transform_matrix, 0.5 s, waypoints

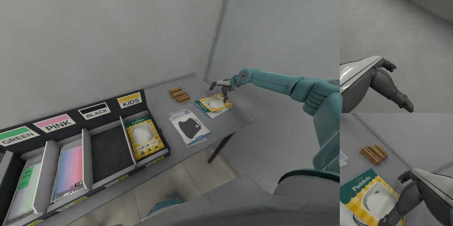R 569 -515 86, 4 1 -100, 99 10 4, 96, tips 15 -19 119, 22 113 120, 4 113 121. L 207 298 752, 83 -50 24, -45 -86 -24, 96, tips 15 12 123, 21 -106 124, 4 -106 125. Base. Head -20 48. Camera 131 -27 554, 63 -23 -74, -34 -94 0
right matrix: -0.096 0.995 0.037 0.569 0.995 0.096 0.005 -0.515 0.002 0.037 -0.999 0.086; gripper: 0.096; thumb: 0.015 -0.019 0.119; index: 0.022 0.113 0.120; middle: 0.004 0.113 0.121
left matrix: -0.330 -0.447 0.831 0.207 -0.092 -0.861 -0.500 0.298 0.939 -0.241 0.244 0.752; gripper: 0.096; thumb: 0.015 0.012 0.123; index: 0.021 -0.106 0.124; middle: 0.004 -0.106 0.125
base: 0.000 0.000 0.000
head: -0.349 0.838

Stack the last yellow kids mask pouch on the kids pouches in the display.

right matrix: -0.064 0.998 0.013 0.571 0.998 0.064 -0.004 -0.514 -0.005 0.013 -1.000 0.018
left matrix: -0.330 -0.447 0.831 0.207 -0.092 -0.861 -0.499 0.298 0.940 -0.241 0.243 0.752
head: -0.347 0.839
